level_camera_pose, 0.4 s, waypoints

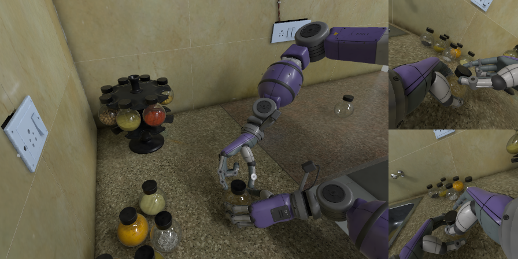R 97 436 383, 4 63 -77, -100 0 -6, 32, tips 15 14 124, 15 80 125, 6 43 74, -10 40 66. L 102 492 379, -53 50 69, 79 0 61, 63, tips 17 -9 124, 21 -86 125, 3 -87 125, -12 -81 122. Camera 534, -2 56 83, 100 4 0
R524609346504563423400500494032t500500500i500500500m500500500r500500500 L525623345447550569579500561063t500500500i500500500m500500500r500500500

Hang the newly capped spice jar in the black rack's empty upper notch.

R525609346472569433408500539032t499499500 L526623345447550569579500561048t498477497i499513499m501508499r501502500
